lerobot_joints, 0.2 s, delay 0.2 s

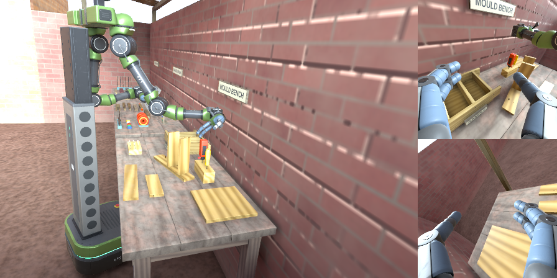R joints 42 26 66 -95 -82 -145, 304 -724 358, -88 -37 -30, -18 84 -52, 94, tips 0 -56 145, 12 55 147, -12 55 146. L joints -1 -14 117 85 -101 18, 418 -8 363, 48 -86 -16, -87 -49 0, 94, tips 0 56 145, 12 -55 146, -12 -55 147. Torso joints 749. Base. Camera -537 -1711 745, 62 72 -31, 77 -63 8
{"right_j1.pos": 41.9, "right_j2.pos": 26.4, "right_j3.pos": 66.2, "right_j4.pos": -95.2, "right_j5.pos": -82.0, "right_j6.pos": -145.2, "right_grip.pos": 75, "right_thumb_x.pos": 0.0, "right_thumb_y.pos": -56.3, "right_thumb_z.pos": 145.4, "right_index_x.pos": 11.5, "right_index_y.pos": 54.7, "right_index_z.pos": 146.6, "right_middle_x.pos": -11.5, "right_middle_y.pos": 55.1, "right_middle_z.pos": 146.3, "left_j1.pos": -1.0, "left_j2.pos": -13.8, "left_j3.pos": 117.3, "left_j4.pos": 85.1, "left_j5.pos": -101.3, "left_j6.pos": 18.3, "left_grip.pos": 75, "left_thumb_x.pos": 0.0, "left_thumb_y.pos": 56.1, "left_thumb_z.pos": 145.4, "left_index_x.pos": 11.5, "left_index_y.pos": -55.1, "left_index_z.pos": 146.3, "left_middle_x.pos": -11.5, "left_middle_y.pos": -55.0, "left_middle_z.pos": 146.6, "t1.pos": 748.6, "forward.pos": 0.0, "left.pos": 0.0, "turn_left.pos": 0.0}

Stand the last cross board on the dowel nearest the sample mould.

{"right_j1.pos": 42.0, "right_j2.pos": 26.8, "right_j3.pos": 65.1, "right_j4.pos": -95.2, "right_j5.pos": -82.0, "right_j6.pos": -144.8, "right_grip.pos": 75, "right_thumb_x.pos": 0.0, "right_thumb_y.pos": -55.7, "right_thumb_z.pos": 145.0, "right_index_x.pos": 11.5, "right_index_y.pos": 55.0, "right_index_z.pos": 146.5, "right_middle_x.pos": -11.5, "right_middle_y.pos": 55.1, "right_middle_z.pos": 146.2, "left_j1.pos": -1.4, "left_j2.pos": -13.6, "left_j3.pos": 117.0, "left_j4.pos": 85.1, "left_j5.pos": -100.9, "left_j6.pos": 18.4, "left_grip.pos": 75, "left_thumb_x.pos": 0.0, "left_thumb_y.pos": 55.8, "left_thumb_z.pos": 145.4, "left_index_x.pos": 11.5, "left_index_y.pos": -55.5, "left_index_z.pos": 146.2, "left_middle_x.pos": -11.5, "left_middle_y.pos": -55.7, "left_middle_z.pos": 146.5, "t1.pos": 748.6, "forward.pos": -7.0, "left.pos": 22.5, "turn_left.pos": 3.6}
